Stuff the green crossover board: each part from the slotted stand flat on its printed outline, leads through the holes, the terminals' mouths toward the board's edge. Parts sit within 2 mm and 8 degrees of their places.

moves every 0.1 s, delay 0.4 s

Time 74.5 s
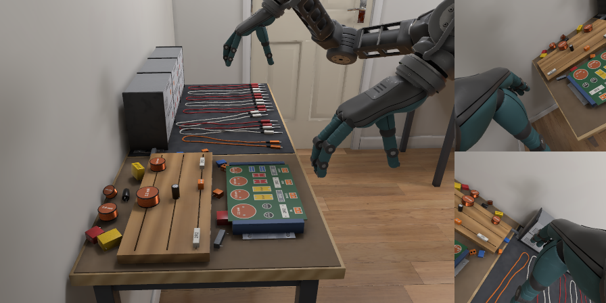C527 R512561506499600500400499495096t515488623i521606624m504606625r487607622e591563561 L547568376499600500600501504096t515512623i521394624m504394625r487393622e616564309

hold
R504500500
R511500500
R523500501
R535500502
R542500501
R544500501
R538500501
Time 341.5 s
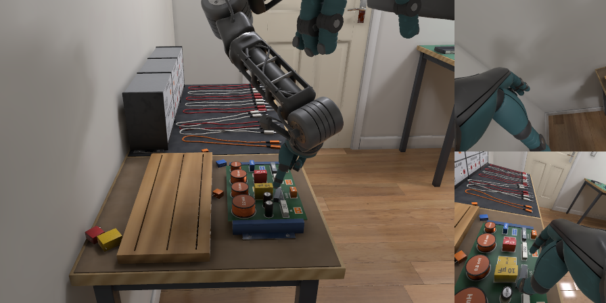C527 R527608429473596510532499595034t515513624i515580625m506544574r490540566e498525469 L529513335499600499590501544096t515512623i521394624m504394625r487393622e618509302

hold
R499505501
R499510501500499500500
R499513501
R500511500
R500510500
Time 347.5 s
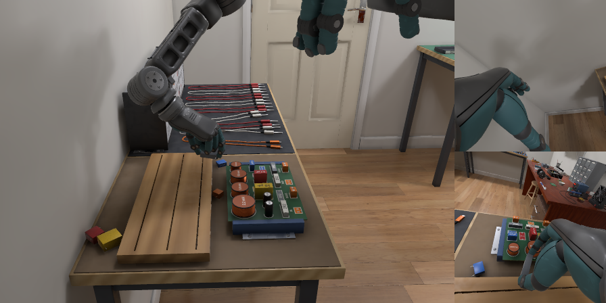C527 R483605456514595526591498459026t515519624i515575625m506545563r490542556e495517515 L529513335499600500590501544096t515512623i521394624m504394625r487393622e618509301

R484510511500518500500
R488523508500513500500
R494529504500507500500
R498525501500503501500
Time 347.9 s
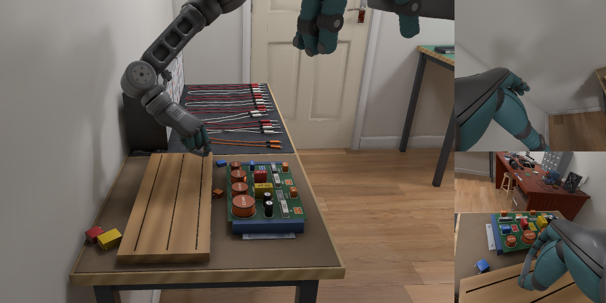C527 R476605461521595522576498435026t515519624i515575625m506545563r490542556e496516519 L529513335499600500590501544096t515512623i521394624m504394625r487393622e618509302

R499517500
R500512501
R500508500t500508499i501492499
Rt499500500i500499500
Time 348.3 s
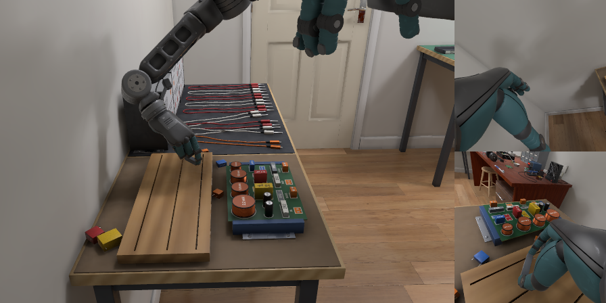C527 R473615463524595519567498426026t515519624i515575625m506545563r490542556e498521517 L529513335499600499590501544096t515512623i521394624m504394625r487393622e618509302

Rt500498500i500502500
Rt500496500i500504500
Rt500493500i500507500m500499503r500499502
Rt500494500m500500506r500499505
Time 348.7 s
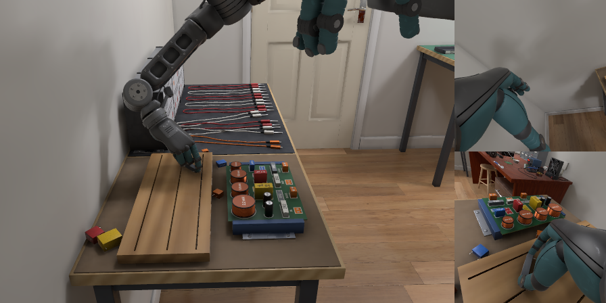C527 R473618463523595519567498426027t515518625i515575626m506545563r490542556e498523515 L529513335499600499590501544096t515512623i521394624m504394625r487393622e618509302

Rt500497500i500503500m500500506r500498507
Rm500500506
Rm500499505r500500505
Rm500499504r500500503
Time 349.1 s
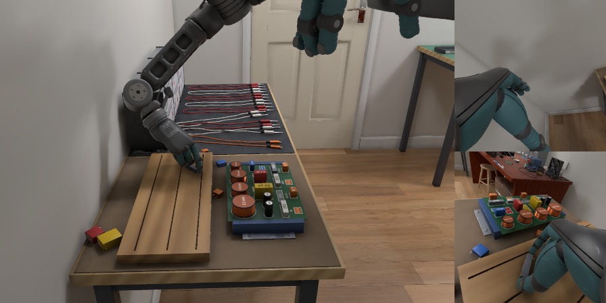C527 R473618463523595519567498426036t515512625i515582626m506544566r490541558e498523515 L529513335499600500590501544096t515512623i521394624m504394625r487393622e618509302

hold
Rr500500501
Rm500500501
R500499500
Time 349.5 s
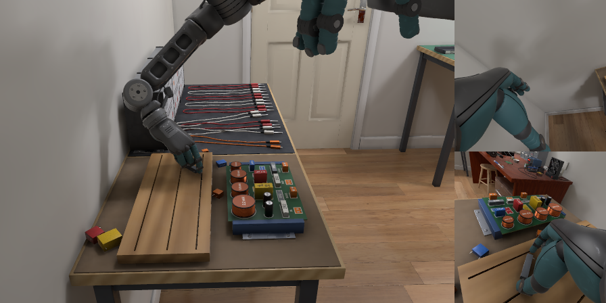C527 R473618463523595519567498426037t515511625i515582626m506543573r490540565e498523515 L529513335499600500590501544096t515512623i521394624m504394625r487393622e618509302

R500493500498500502500
R501488501495500505500
R502490503492500509500e505486529
R503495503489499512500
R504498503487499514500
R504498503486500515500
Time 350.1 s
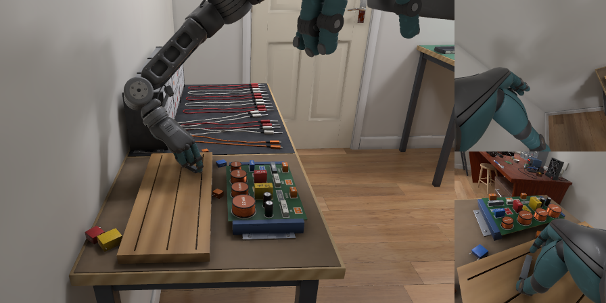C527 R473616463520597516567498426037t515511625i515582626m506543574r490540566e499521519 L529513335499600499590501544096t515512623i521394624m504394625r487393622e618509302

R504499504486500515500
R503499503485499515500
R503499503485499516500
R503500503486500516500
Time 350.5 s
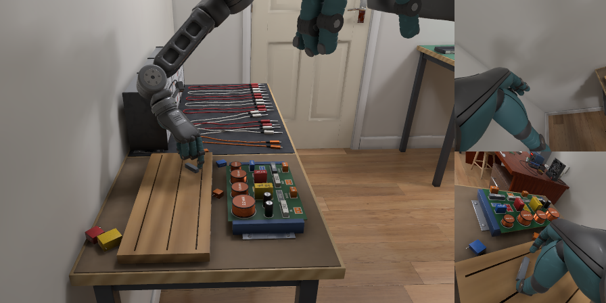C527 R473615463502600500568498427037t515511625i515582626m506543574r490540566e503517532 L529513335499600500590501544096t515512623i521394624m504394625r487393622e618509301

R504500504486500515500
R503501503485499515500
R503501503485499515500
R503501503486499515500
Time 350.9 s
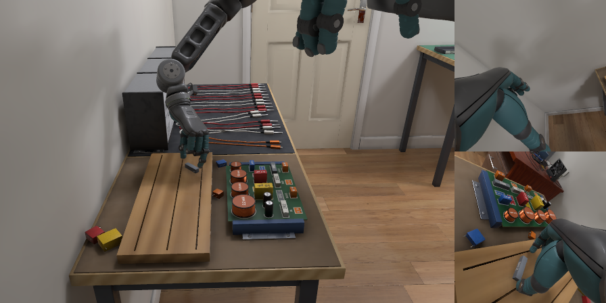C527 R473614464481596480569498427037t515511625i515582626m506543574r490540566e510514543 L529513335499600500590501544096t515512623i521394624m504394625r487393622e618509301

R503501502487499515500
R503502502488499513500e519508510
R502504501491499510500
R502506501494500507500
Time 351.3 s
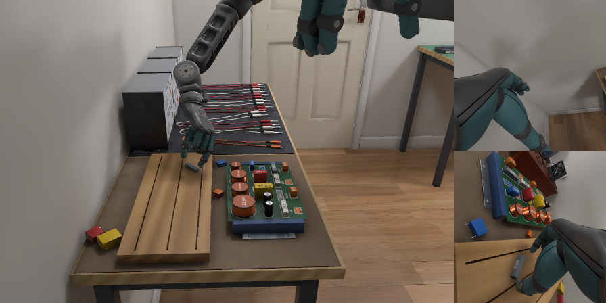C527 R474614464463584461570498428037t515511625i515582626m506543574r490540566e517514549 L529513335499600500590501544096t515512623i521394624m504394625r487393622e618509301

R500504500497500504500
hold
hold
hold
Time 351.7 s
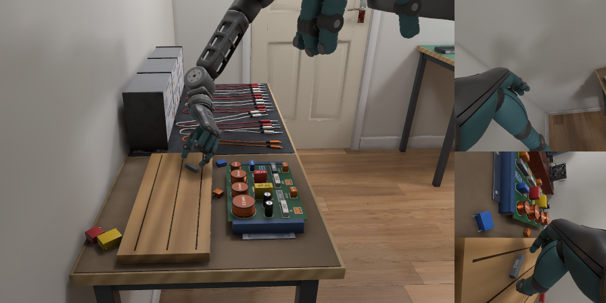C527 R474615465451572450570499429037t515511625i515582626m506543574r490540566e523517552 L529513335499600500590501544096t515512623i521394624m504394625r487393622e618509302

R500504499499500501500e507510500
R499509500499500502500e513518499
R500512501499500502500e513518498
R500509502e508512497
R499505501
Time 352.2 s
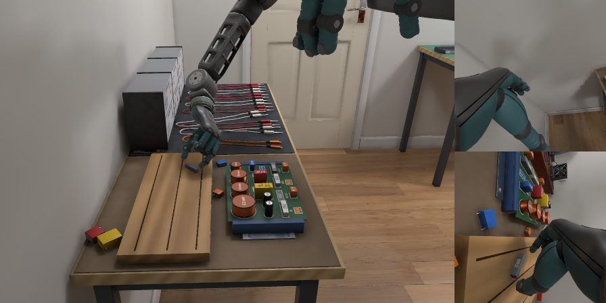C527 R474615465450571450570499429037t515511625i515582626m506543574r490540566e524519552 L529513335499600500590501544096t515512623i521394624m504394625r487393622e618509301

hold
hold
Rt500504500i500495500
hold
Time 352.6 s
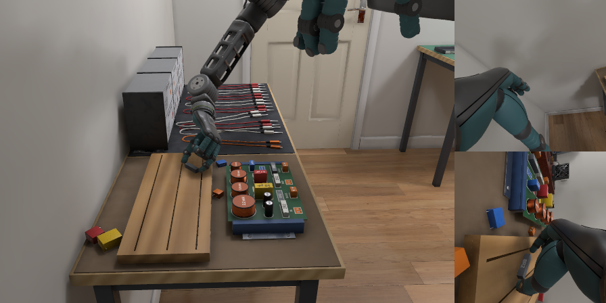C527 R474619465449569449570499429037t515511625i515582626m506543574r490540566e528524551 L529513335499600500590501544096t515512623i521394624m504394625r487393622e618509302

Rt500504500i500495500
Rt500504500i500495500
Rt500504500
Rt500504500
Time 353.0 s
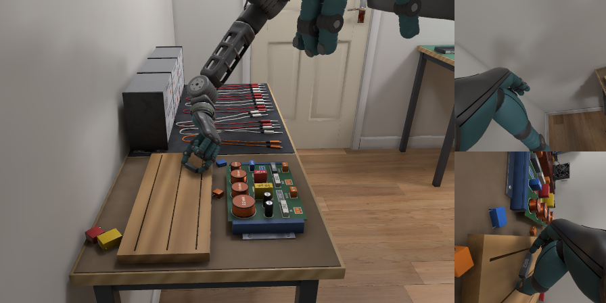C527 R474619465449569449570499429032t515514625i515579626m506543574r490540566e528524551 L529513335499600500590501544096t515512623i521394624m504394625r488393622e618509302

Ri500495499
Rt500508499i501490498m500500497r500500498
Rt501513498i502485497r500500497
R500495500t501514497m500500497
R500490500t501515497i502485497m500500497r500500497
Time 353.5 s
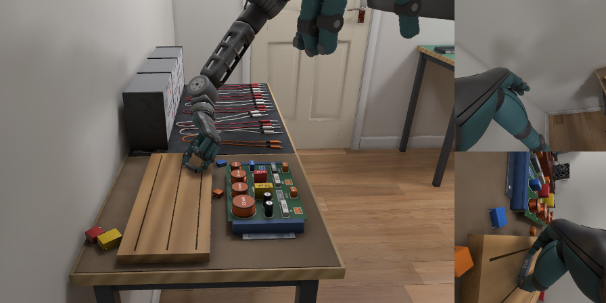C527 R474619465449569449570499429027t515517625i515575626m506543574r490540566e528524551 L529513335499600500590501544096t515512623i521394624m504394625r487393622e618509302

R500488500m500500497r500500497e503495505
R500491500m500500497e504498504
R501495499m500500497r500500497
hold
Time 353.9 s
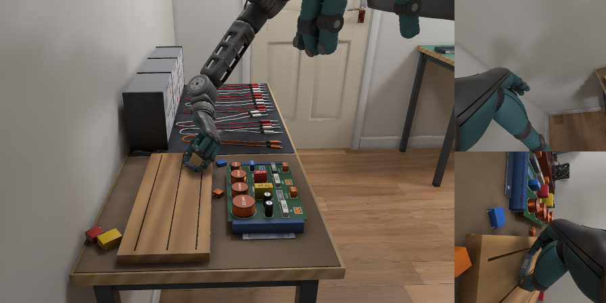C527 R474617465449569449570499429026t515518624i515574625m506543571r490540563e527523552 L529513335499600500590501544096t515512623i521394624m504394625r487393622e618509302

R499499500m500500497r500501497
hold
hold
R500495499501501497500m500501498r500501499
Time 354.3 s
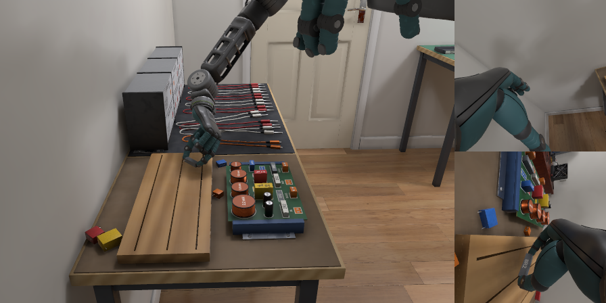C527 R474615465449569449570499429026t515518624i515574625m506543567r490540559e529522553 L529513335499600500590501544096t515512623i521394624m504394625r487393622e618509301

R500491497502502494500
R499491496504504490500e494494500
R500496494506505486500m500501499r500501499e492498496
R501498492507506484500
R500498491507507483500
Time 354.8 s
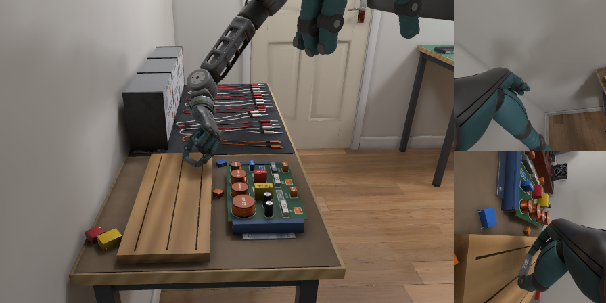C527 R474614465450571450570498428026t515518624i515574625m506544564r490542557e527520553 L529513335499600500590501544096t515512623i521394624m504394625r487393622e618509302

R499499492507507482500
R499499493508507482500
R500499493508507483500
R500499493508507483500
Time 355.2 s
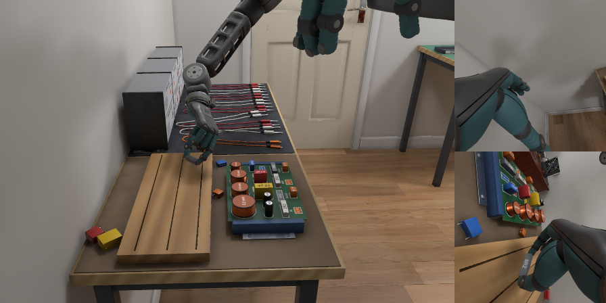C527 R475612462461583459564492423027t515518624i515574625m506545563r490543556e524520551 L529513335499600499590501544096t515512623i521394624m504394625r487393622e618509302

R500499492507507482500
R499499492507507482500
R499499492507507483500
R499500493508507483500
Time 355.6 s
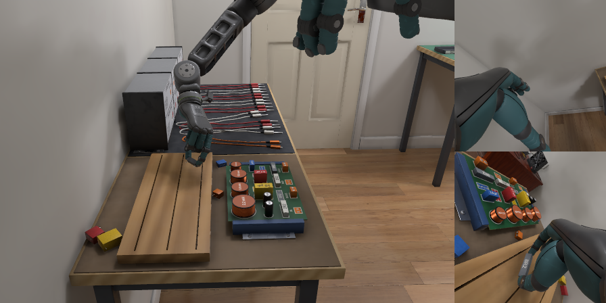C527 R475612460480594472553487416027t515518624i515574625m506545563r490543556e519521547 L529513335499600499590501544096t515512623i521394624m504394625r487393622e618509302

R499500492507507483500
R499500492507507483500e487505482
R499500492507507483500
R498501493508507483500
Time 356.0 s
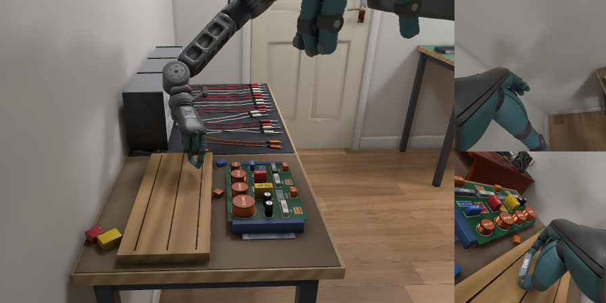C527 R476612457501599483541484410027t515518624i515574625m506545563r490543556e515524541 L529513335499600499590501544096t515512623i521394624m504394625r487393622e618509302

R499501493508507482500
R499501493507507483500
R499501493507507483500
R500501493507507483500
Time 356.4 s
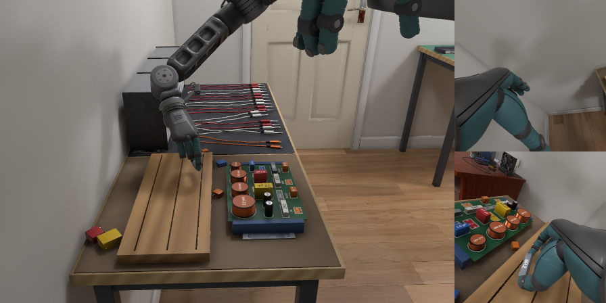C527 R476612454524597492529485405027t515518624i515574625m506545563r490543556e510526533 L529513335499600499590501544096t515512623i521394624m504394625r487393622e618509302

R500501493508506483500
R499502493507506483500t502515497i501485497
R499503494507506485500
R500504495506505487500
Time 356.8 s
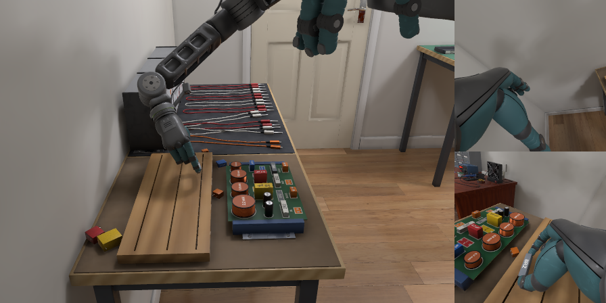C527 R477612452546589498516490402027t515518624i515574625m506545563r490543556e507530524 L529513335499600499590501544096t515512623i521394624m504394625r487393622e618509302

R500507497504504492500
R500510498502502495500
R500509499
R500506499
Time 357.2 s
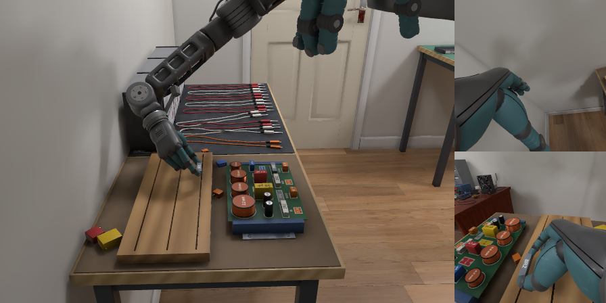C527 R478613449565576502506497400027t516518624i515574625m506545563r490543556e505533515 L529513335499600499590501544096t515512623i521394624m504394625r487393622e618509302

hold
hold
hold
R501501500499499500500
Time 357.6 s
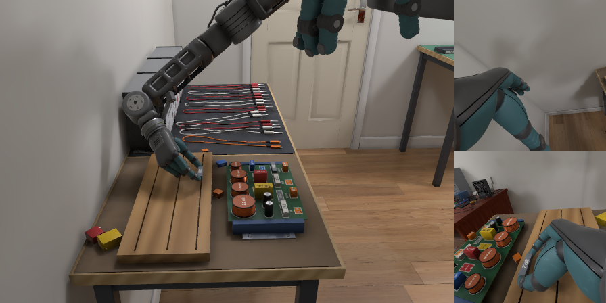C527 R478616449570571502504500400027t516518624i515574625m506545563r490543556e504535510 L529513335499600499590501544096t515512623i521394624m504394625r488393622e618509302

R501502500499498500500
R501503499
Rt500515497
R500502500
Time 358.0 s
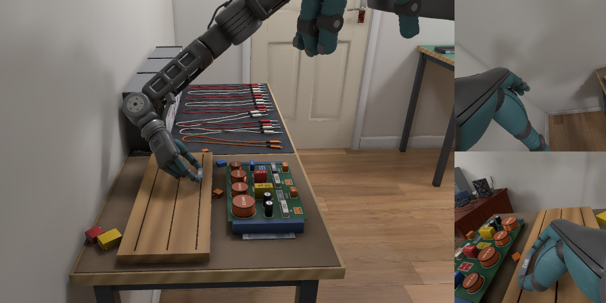C527 R478616449570572503504500400027t516518624i515574625m506545563r490543556e504535509 L529513335499600500590501544096t515512623i521394624m504394625r487393622e618509302

R500502501
hold
R500502500
R500502500
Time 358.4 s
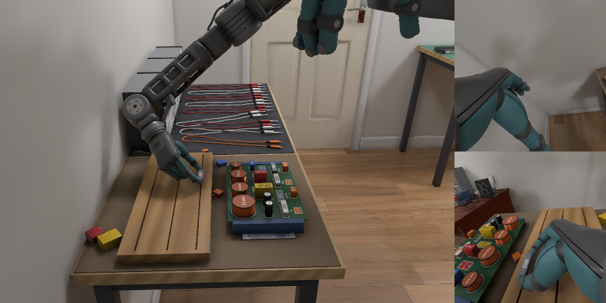C527 R478617448570572503506499400027t516518624i515574625m506545563r490543556e504536508 L529513335499600499590501544096t515512623i521394624m504394625r488393622e618509302

R500502500
hold
hold
hold
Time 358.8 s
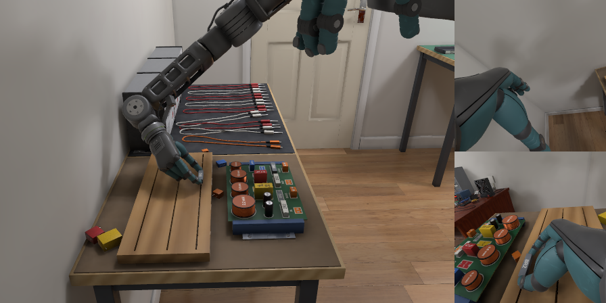C527 R478618449570572503506499400027t515518624i515574625m506545563r490543556e505536507 L529513335499600500590501544096t515512623i521394624m504394625r487393622e618509302

R500502500
R500503500
R500504500
R500503500t500511498i502488498
Rt500504500i501496500
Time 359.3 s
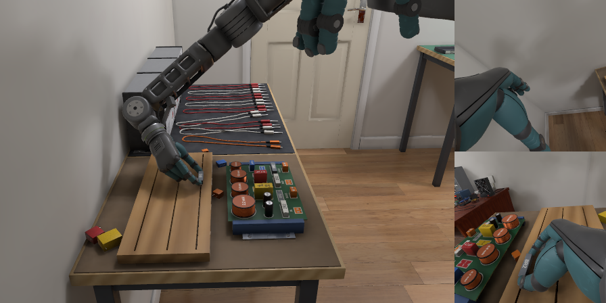C527 R478618449570572503506499400027t515518624i515574625m506545563r490543556e505536507 L529513335499600500590501544096t515512623i521394624m504394625r487393622e618509302

Rt500499500i500501500
Rt499497500i499503500
Rt499495500i499505500
Ri499507500m500499505r500498504
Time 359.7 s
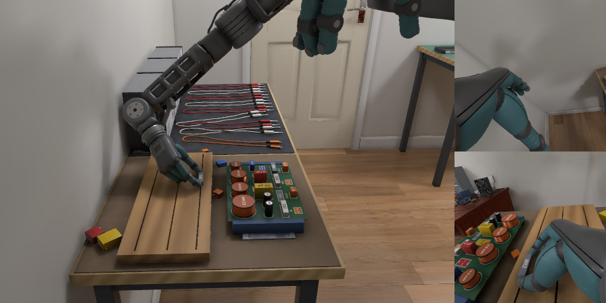C527 R478619449570571503506499400027t516518624i515574625m506545563r490543556e505537505 L529513335499600500590501544096t515512623i521394624m504394625r487393622e618509302

Rt499496500i499508500m500498507r500499505
Ri500508500m500499508r500499505
Rm500500506r500499506
Rm500500504r500499505
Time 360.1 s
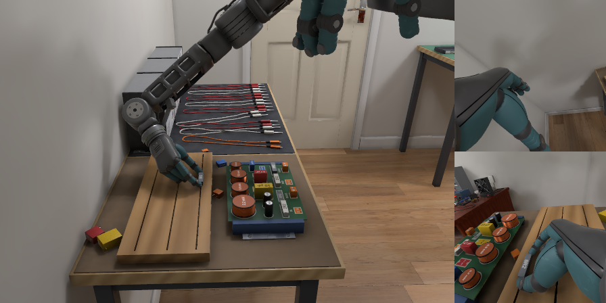C527 R478619449570572503506499400031t516514624i515576625m506545563r490543556e505537505 L529513335499600500590501544096t515512623i521394624m504394625r487393622e618509302

Rt498498500m500500503r500499504
hold
R501501502t499503500i500498500
Rt499509500i500492500m500500499r500500499
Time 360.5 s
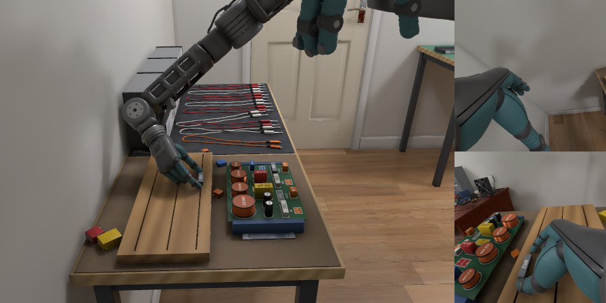C527 R478619448570572503506499400037t516512624i515583625m506544572r490541563e505537505 L529513335499600500590501544096t515512623i521394624m504394625r487393622e618509302

Rt500514499i501486499m500500497r500500497
Rt500514499i501486499
Ri500491499m500500497r500500497
R500501500t499504500i500497500m500500497r500500497
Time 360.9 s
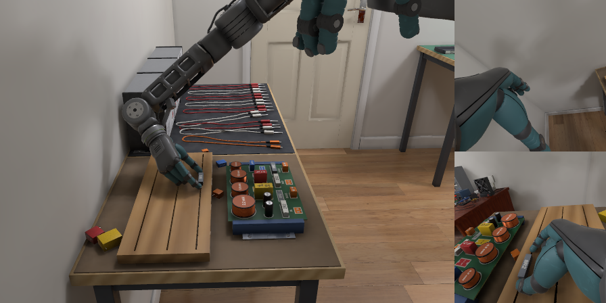C527 R478619449570572503506499400034t516514624i515581625m506544574r490540566e505537506 L529513335499600500590501544096t515512623i521394624m504394625r487393622e618509302

Rt498499500i499502500m500500497
Rm500500499r500501500
Rm500500502r500501502
R500500500
Rt499500500m500500501r500500501
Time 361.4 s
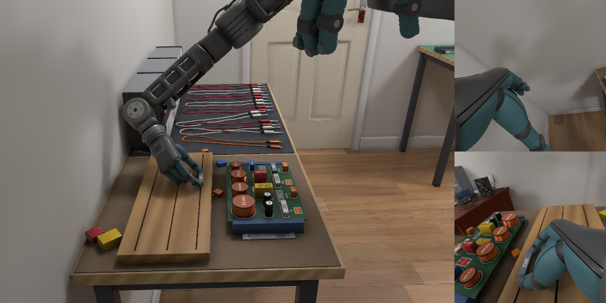C527 R478620449570572503506499400026t517519625i516576625m506544569r490540561e505537506 L529513335499600500590501544096t515512623i521394624m504394625r487393622e618509302

Rt500501500m500500498r500499498
R499500500t500498500i500502500
Rt500495500i500504500
Rt500492500i500506500m500500501r500500501
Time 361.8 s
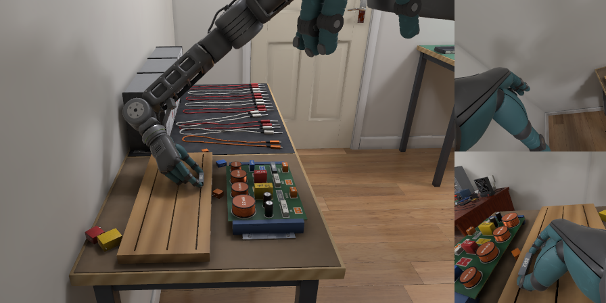C527 R478620449570572503506499400028t516518625i515577625m506544570r490541563e505537506 L529513335499600500590501544096t515512623i521394624m504394625r487393622e618509302

Rt499492500i500507500m500500503r500500503
Ri500506500m500500504r500500504
Rt498496499i500504500m500500504r500500504
hold
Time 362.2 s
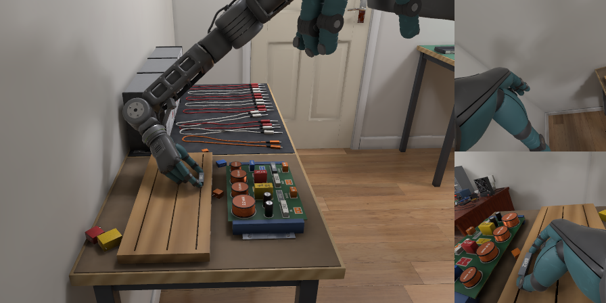C527 R478620449570572503506499400033t517514625i515580625m506544569r490540561e505537506 L529513335499600500590501544096t515512623i521394624m504394625r487393622e618509302

Rt498499499i499500500m500500502
Rt499507500i500493500m500500501
Rt500513500i501487500m500500497r500500497
Rt500517499i501484499
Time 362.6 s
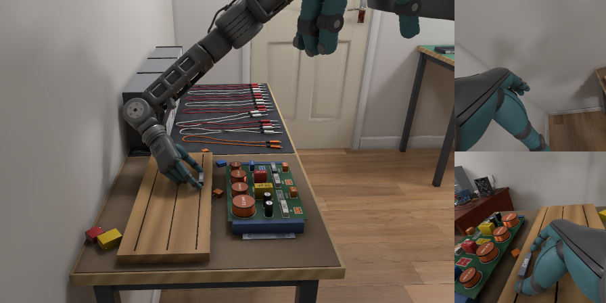C527 R478620449570572503505499400042t516508624i515586625m506543573r490540565e505537506 L529513335499600500590501544096t515512623i521394624m504394625r487393622e618509302

R500499500499500501500t499508499i500492499m500500497r500500497
R501492500499498502500t499492500i499508500m500500503r500500503
R501485500498496503500t499490500i499509500e496490516
R501487500499496502500t499490500i499509500r500500503
